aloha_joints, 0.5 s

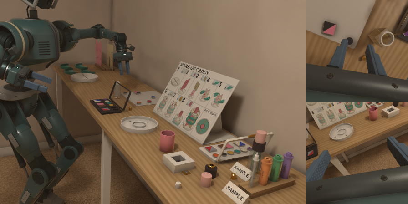R joints -9 34 53 125 -91 81 -29, 385 -404 225, 83 44 -35, 47 -88 -1, 110. L joints 107 80 -107 122 -89 71 7, 410 311 139, 25 -18 -95, -57 -82 0, 36. Torso joints 353. Base. Camera 1028 -1266 509, -25 92 -31, 96 28 7
[1.870, 1.402, -1.863, 2.133, -1.561, 1.233, 0.121, 0.33, -0.165, 0.591, 0.925, 2.190, -1.589, 1.413, -0.503, 1.00, 0.353, 0.000, 0.000, 0.000]

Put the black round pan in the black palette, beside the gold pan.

[1.706, 1.437, -1.938, 2.073, -1.643, 1.050, -0.090, 0.33, -0.165, 0.591, 0.924, 2.190, -1.590, 1.412, -0.503, 1.00, 0.353, 0.000, 0.000, 0.000]
